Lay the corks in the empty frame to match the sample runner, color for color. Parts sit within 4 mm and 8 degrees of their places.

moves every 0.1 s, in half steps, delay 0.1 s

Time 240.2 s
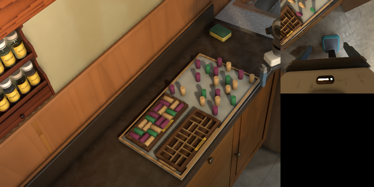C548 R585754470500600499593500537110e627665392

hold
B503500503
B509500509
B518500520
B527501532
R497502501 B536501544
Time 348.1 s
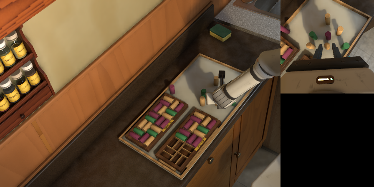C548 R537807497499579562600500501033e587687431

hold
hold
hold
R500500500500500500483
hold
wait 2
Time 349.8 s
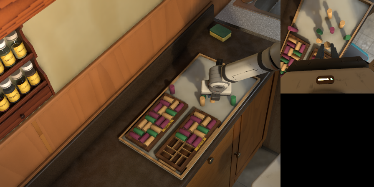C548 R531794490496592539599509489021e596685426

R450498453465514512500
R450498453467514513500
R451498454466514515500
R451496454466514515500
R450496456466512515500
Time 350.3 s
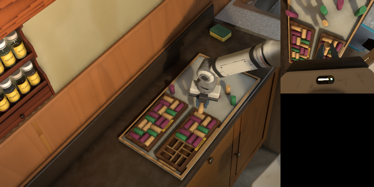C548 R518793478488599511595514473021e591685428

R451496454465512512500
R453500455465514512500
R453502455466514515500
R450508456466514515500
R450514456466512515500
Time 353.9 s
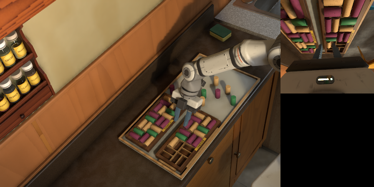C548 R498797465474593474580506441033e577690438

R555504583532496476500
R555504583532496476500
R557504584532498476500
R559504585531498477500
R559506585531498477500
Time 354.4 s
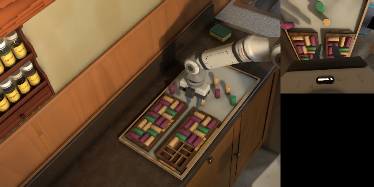C548 R513798486494600500583505444033e580690438

R557506584532496476500
R557504584534496476500
R557504584534498476500
R559506585531498477500
R558506582531498477500
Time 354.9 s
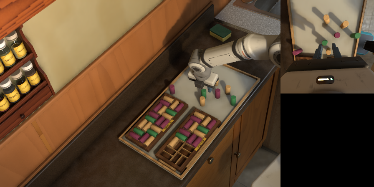C548 R527799507513595528585503448033e579690441

R554508576532496476500
R546510565532496476500
R533510547526498479500
R521508530519498485500
R512504512511498492500
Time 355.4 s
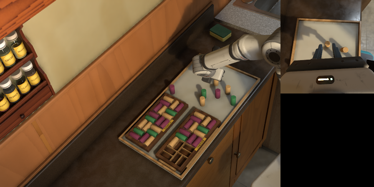C548 R538800524529581551587500450033e576693446

hold
hold
R500500500
R500504500
R502522501
R501542503500502500500
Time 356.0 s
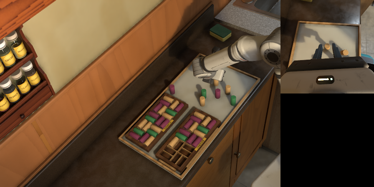C548 R539801525530579554587500451033e575694447

R501542503
R499528502
hold
R501502498
hold
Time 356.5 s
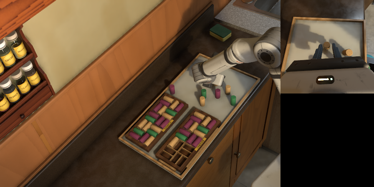C548 R539808525531579553587500450033e571696450

R500500500
R500500500500500500483
hold
hold
hold
hold
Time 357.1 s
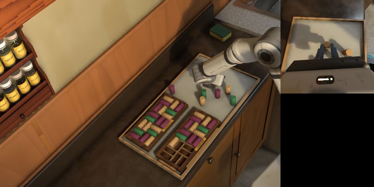C548 R539809525531579553587500450021e571696450

hold
R500496500500500500494
R499476497495500506500
R495452491488498512500
R487434476480498519500
R475436456473498523500
R462456437471500523500
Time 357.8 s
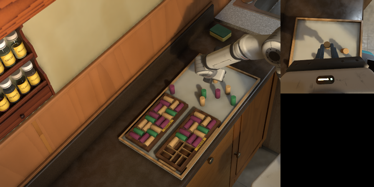C548 R538800523524585547587502451020e577692446

R454478422470500525500
R449492413470500525500
R448496410470498525500
R448498410468498524500
R448498410467498526500
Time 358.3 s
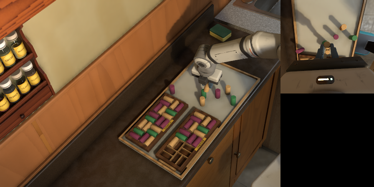C548 R527794504504597524586509450020e585688438

R448500410469500527500
R450500411470500525500
R450502411470498525500
R448506410470498525500
R450514411470500525500
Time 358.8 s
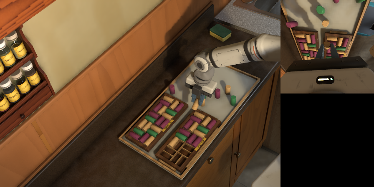C548 R513793481482598497584514448020e587687434

R450520411468500524500
R450528411467498526500
R451532414469498527500
R457534419470498525500
R463532431471500523500
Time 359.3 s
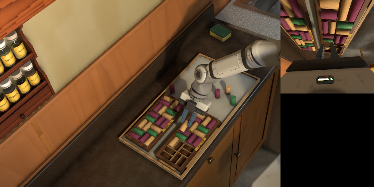C548 R500798459460587472581519444020e583688434

R473526451474500521500
R484518470480500517500
R494510486488500510500
hold
hold
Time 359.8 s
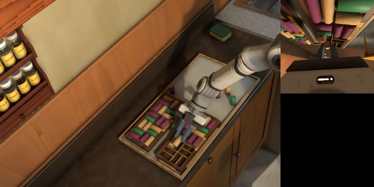C548 R494804448447573457577521440020e577691439

hold
hold
R501514498501498498500
R502526496502496496500
R501526498
R500518500501498498500
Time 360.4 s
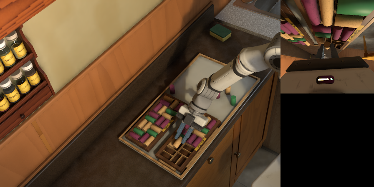C548 R494806447448574456578520441020e575692440

hold
R500504500
hold
hold
R501498498500500500512
hold
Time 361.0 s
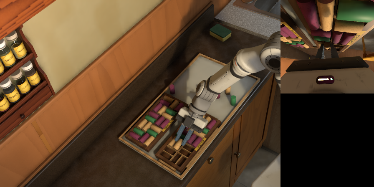C548 R494809447449574456579520442020e573692441

R500500500
hold
hold
hold
R500496500
R502476501508498497500
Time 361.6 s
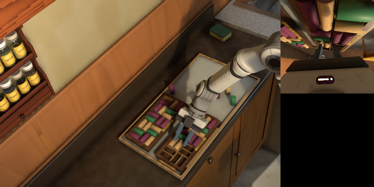C548 R494809447449574456579520442032e573692441

R503456504517496493500
R508444511526492488500
R515448525529490485500
R520468541535490484500
R526486551535490484500
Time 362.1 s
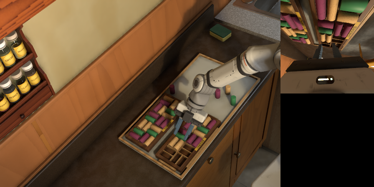C548 R496799450457584466583522450032e581688433

R529498554535488484500
R530502557535488484500
R531504555537490483500
R531504555537490483500
R531504555535490484500
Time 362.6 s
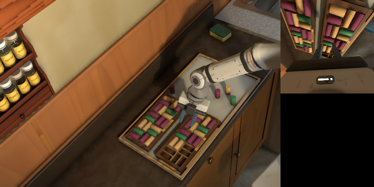C548 R503798463472596491591523465032e585687431

R532504558535488484500
R532502558535488484500
R532502558536490482500
R532502558536490482500
R532504558537490483500
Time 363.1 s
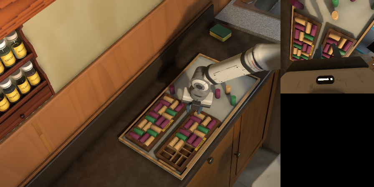C548 R511798478486597519597518481032e586687430

R532504558537488485500
R533504556535488484500
R530506553535490484500
R525508545535490484500
R517506533531490486500
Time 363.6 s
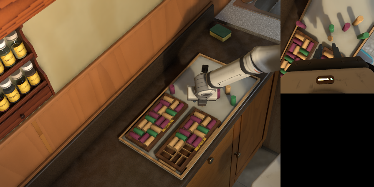C548 R519800492496588547600507495032e584687431

R510502520523492489500
R505500512514496494500
hold
hold
hold
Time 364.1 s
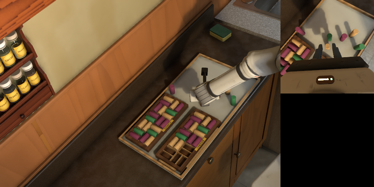C548 R521801498499579562600500501032e581688432

R501522498
R501542498
R501542498
R500526500
R501512498
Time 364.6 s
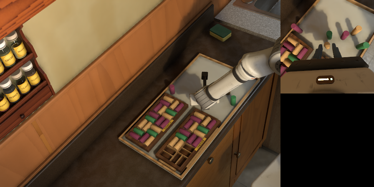C548 R522807498500579562600500501032e576690434

hold
hold
hold
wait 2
R500498500500500500483
hold
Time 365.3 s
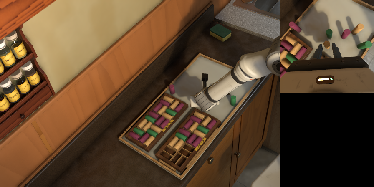C548 R522808497500579562600500501032e575690434

hold
hold
hold
hold
R500488500495500497494
R501464498489496495500
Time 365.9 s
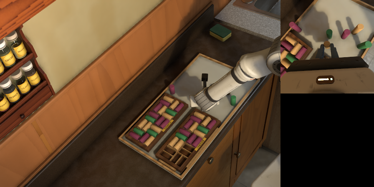C548 R522808497500579562600500501021e575690434

R500442491481494489500
R496434480475490483500
R487446467469488481500
R481468453468486480500
R478486445468486480500
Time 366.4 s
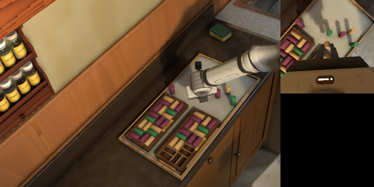C548 R520795492506589545599488510020e583687431

R479496443469488478500
R480498446468488480500
R480498446468488480500
R480496446468488480500
R480498446468488480500
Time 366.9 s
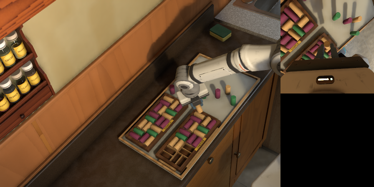C548 R515793478520596520594476526020e577689432

R477498447468486480500
R477496447468486480500
R480498446469488481500
R480502446469488481500
R480510446468488480500
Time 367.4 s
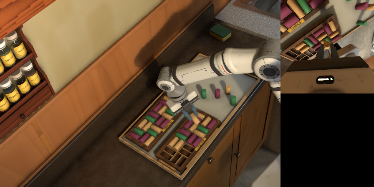C548 R509793464536593496584469544020e566694435

R477518447468488480500
R477524447469488478500
R477528447468488480500
R480530450468488480500
R482532455469488481500
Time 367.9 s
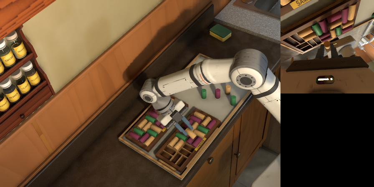C548 R503798450554581476573470562020e551704438

R486528464473490482500
R491520478476492486500
R495510488485494490500
R498504495
R499502497498500499500
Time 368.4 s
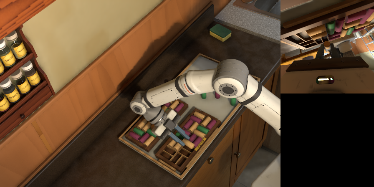C548 R500803444566567466564474572020e538714440

hold
R501500503500500500500
R502506501
R502516501502498501500
R502522501
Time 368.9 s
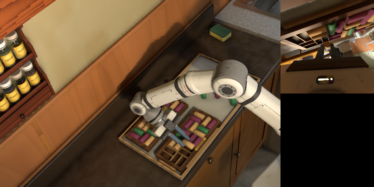C548 R501804444566567466564474572020e538715440

R500520500502498501500
R501514498
hold
hold
hold
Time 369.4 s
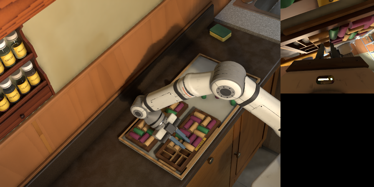C548 R501808444566568467563474573020e537716440

R500500500500500500512
hold
hold
hold
R502494501
R501476503506502505500
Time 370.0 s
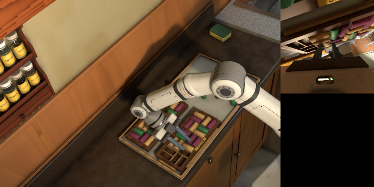C548 R501808444566568467563474573032e537716440

R502458505513504511500
R508446515521506517500
R513450529525508521500
R520468545529510523500
R524488556529510523500
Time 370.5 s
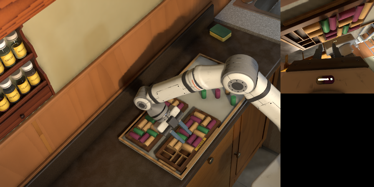C548 R502799447557578474569472567032e546707437

R525500563529510523500
R524502565529508523500
R525502563531508522500
R525502563531508522500
R524502565529510523500
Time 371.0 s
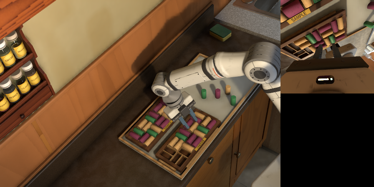C548 R508798462538592493580472553032e561697437

R524500565529510523500
R524502565529508523500
R525502563529508523500
R524502565529508523500
R524502565531510522500
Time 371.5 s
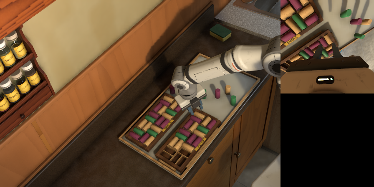C548 R514799479518597515589477539032e574691435

R524502565531510522500
R524502565529508523500
R525502568529508523500
R523502567531510522500
R520504559531510522500
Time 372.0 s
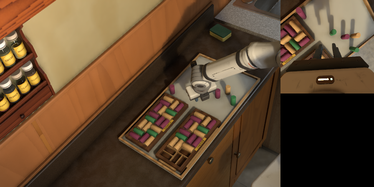C548 R521799496501592539595488527032e582688434

R517506551529508523500
R514506536524508519500
R507504521518506513500
R502502510510504507500
R500500504
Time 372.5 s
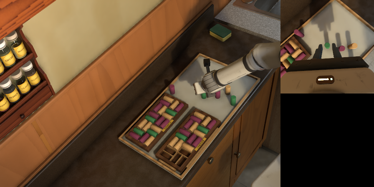C548 R524801508490580559598499519032e584688434

R501500503502500501500
R500500500
hold
R500502500
R498522499
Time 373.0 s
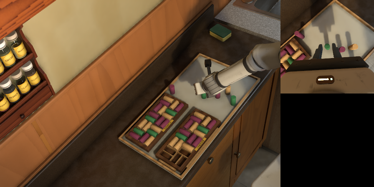C548 R525801508489579561598500518032e584688435

R498540499
R498540499
R500526500
R501512498
hold
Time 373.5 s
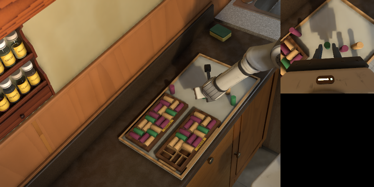C548 R524808508489579561598500518032e579690438

hold
hold
R500500500500500500483
hold
hold
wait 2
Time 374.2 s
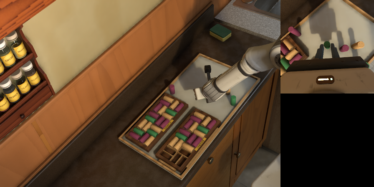C548 R524809508489579561598500518021e579690438

hold
R500486500495500497494
R501462498490498493500
R498442490484494488500
R494436475478492482500
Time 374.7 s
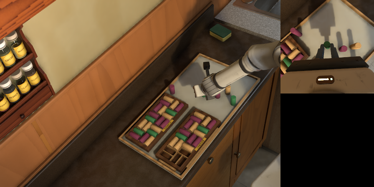C548 R524804508491582557598498519021e581689437

R484446459472490480500
R477468442469490478500
R474486431469488478500
R473496429469488478500
R473498429469490478500
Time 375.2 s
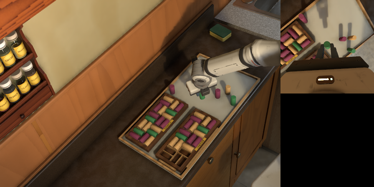C548 R519794495503594535594486530021e584687433

R473498429469490476500
R473498429469490476500
R473498429469490478500
R473498429469490478500
R472498430469490478500
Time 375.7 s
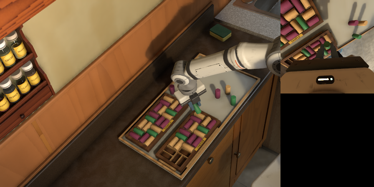C548 R512793476520598510587478543021e575690434

R472498430470490479500
R472502430470490479500
R474508431471490477500
R472516430469490476500
R471522432469492478500
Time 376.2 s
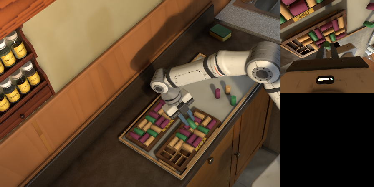C548 R505794458539591487578474557021e561697436

R471528432470492479500
R474530436470490479500
R475532441469490478500
R479528452472492480500
R486522469477492484500
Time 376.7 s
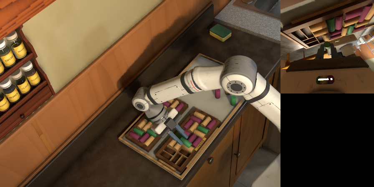C548 R498801442558575469568477570021e544709437

R494512481485494490500
hold
R501500498498500499500
hold
hold
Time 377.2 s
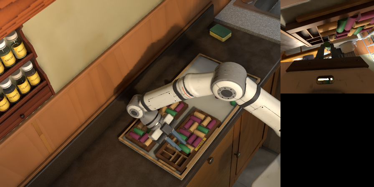C548 R497803439563568464564480574021e537715438

R500512500
R500524500502502501500
R502526501
R502518501
R501510498502500501500
